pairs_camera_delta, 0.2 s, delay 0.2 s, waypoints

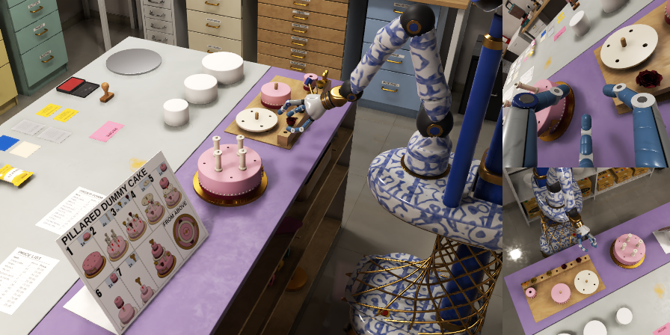R 125 -172 2054, -81 32 50, 59 51 63, 58, tips 0 -37 147, 32 19 147, -32 18 147. Base. Camera 1245, 0 -80 -60

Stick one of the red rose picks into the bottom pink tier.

position x=+40 y=-34 z=+62 rotation rx=-12.2 ry=+6.1 rz=+7.8 grip=+1 thumb thumb_x=+0 thumb_y=+0 thumb_z=+0 index index_x=+0 index_y=+0 index_z=+0 middle middle_x=+0 middle_y=+0 middle_z=+0 | base forward=+0 left=+1 turn_left=+0.0
